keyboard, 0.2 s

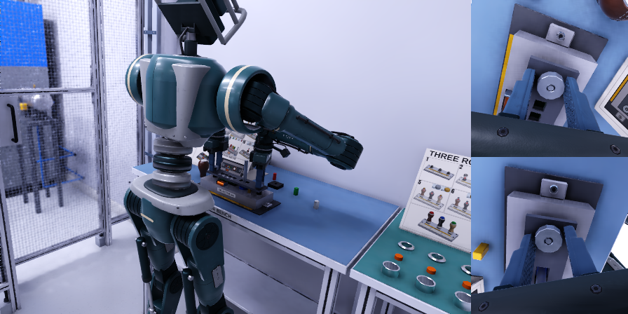R 126 451 1132, 0 100 0, -29 0 -96, 34. L -47 454 1273, 1 100 -1, 55 0 84, 34. Base. Camera 540, 2 30 95, 100 -8 0

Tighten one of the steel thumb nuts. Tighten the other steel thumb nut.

R> q16 L> q16
